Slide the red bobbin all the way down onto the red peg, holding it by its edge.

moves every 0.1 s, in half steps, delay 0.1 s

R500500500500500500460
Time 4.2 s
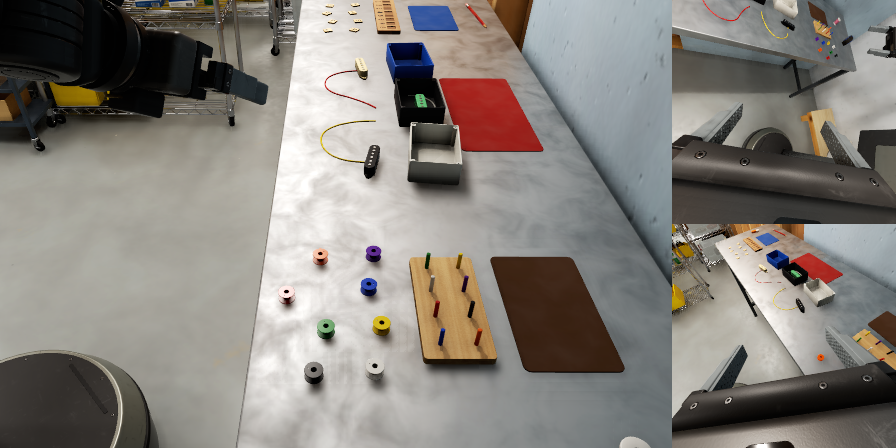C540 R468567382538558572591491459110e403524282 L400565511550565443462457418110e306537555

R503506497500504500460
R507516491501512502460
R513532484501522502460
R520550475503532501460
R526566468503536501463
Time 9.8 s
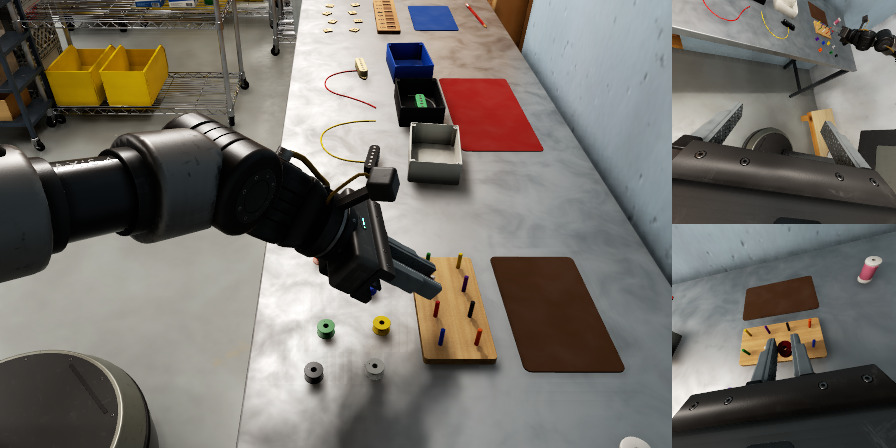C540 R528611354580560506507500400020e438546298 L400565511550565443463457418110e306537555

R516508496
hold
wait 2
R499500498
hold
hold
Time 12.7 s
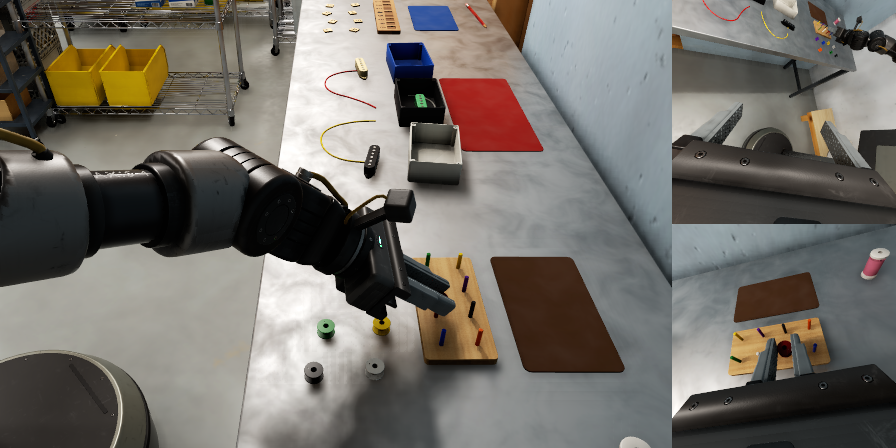C540 R531617353580560504506500400020e442546301 L400565511550565443462457418110e306537555

R500510500
R499508498
R500508500
R500510500
R500512500
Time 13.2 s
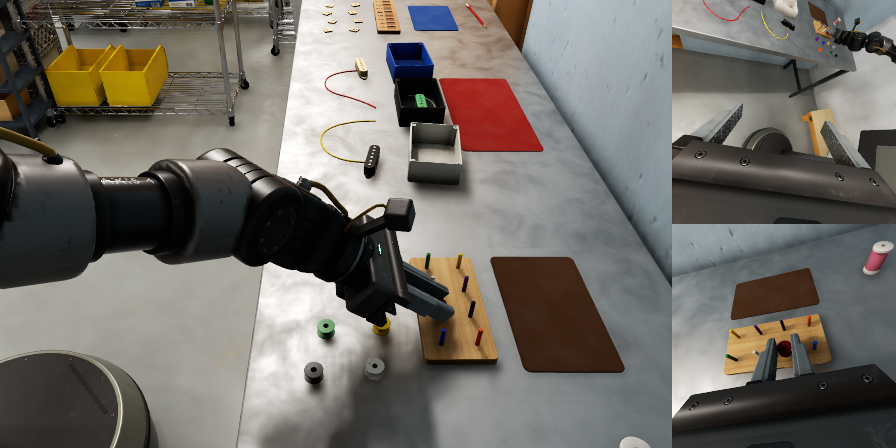C540 R531619353580560504506500400020e443546302 L400565511550565443462457418110e306537555

R500510500
R498510501
hold
R500502500
R500502500
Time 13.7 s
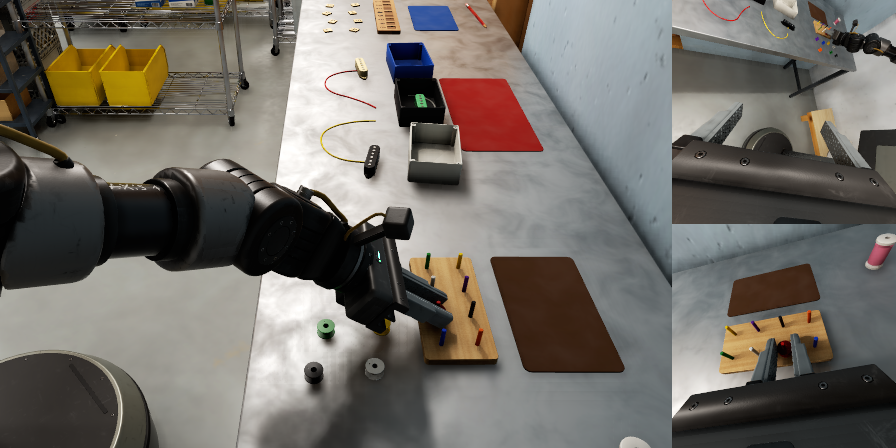C540 R531622353580559504506499400020e444547303 L400565511550565443462457418110e306537555

hold
hold
R500502500501500502516
hold
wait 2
R500498500
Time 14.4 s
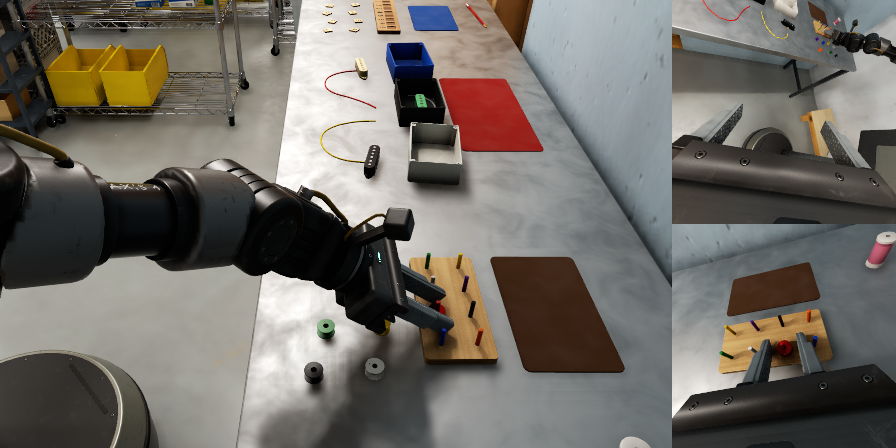C540 R531622353580560504506500400036e444547303 L400565511550565443462457418110e306537555

R498488501
R496472500
R488454498
R480438497
R465430499
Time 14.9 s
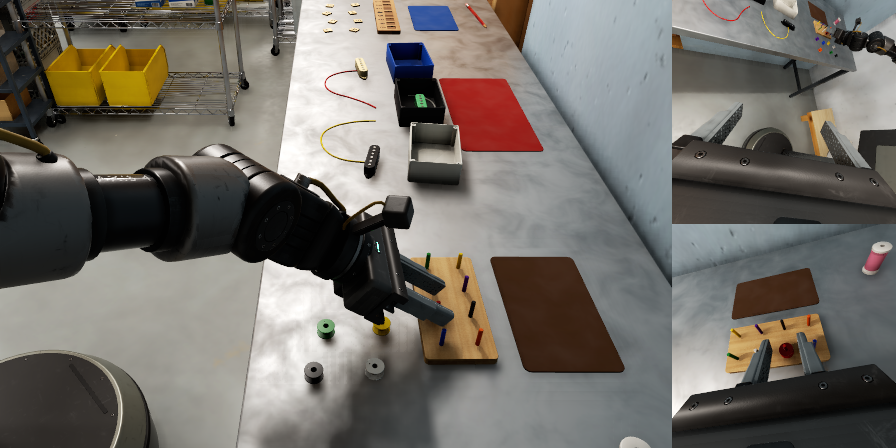C540 R530617353580560505506500400036e442546301 L401565511550565443462457418110e306537555

R454428497
R447438495
R447452497e471502475
R459470499
R473482498
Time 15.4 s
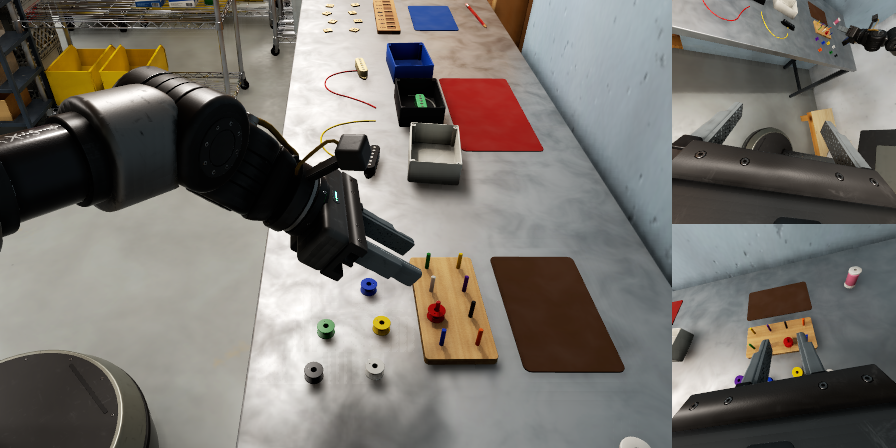C540 R519601352580560505506500400036e433544294 L400565511550565443462457418110e306537555

R487492499
R496498500
hold
hold
hold
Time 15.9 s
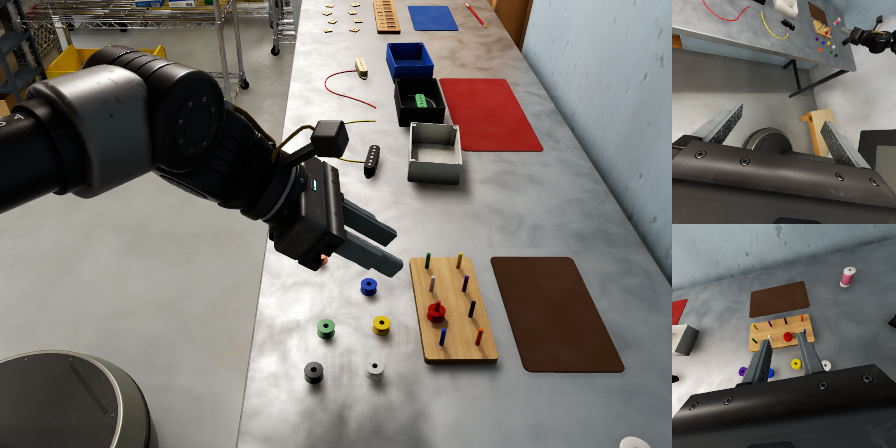C540 R515598352580560505506500400036e431544292 L400565511550565443462457418110e306537555

hold
hold
hold
hold
hold
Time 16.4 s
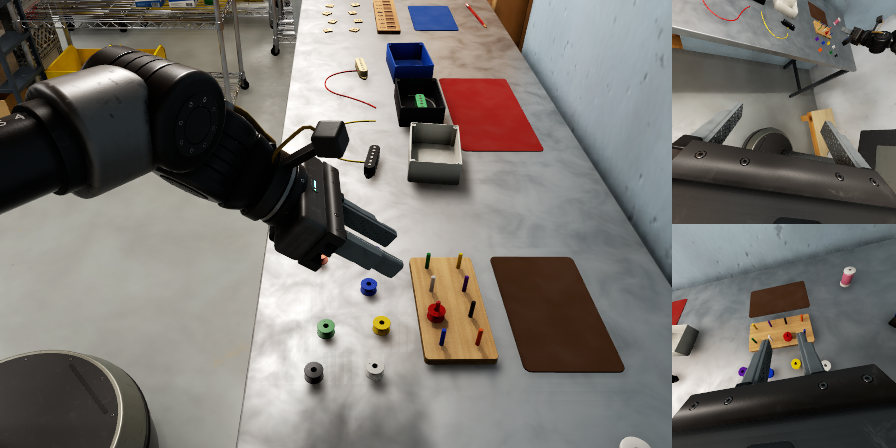C540 R515598352580560504506500400036e431544292 L400565511550565443462457418110e306537555

done
